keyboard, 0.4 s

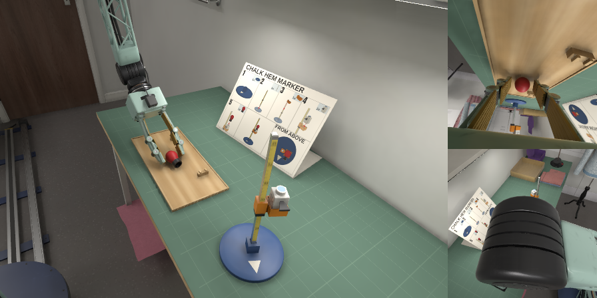R -159 604 770, 48 65 -59, 78 0 63, 65. Camera 640, 3 60 80, 100 -6 0

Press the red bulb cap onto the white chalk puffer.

> x43
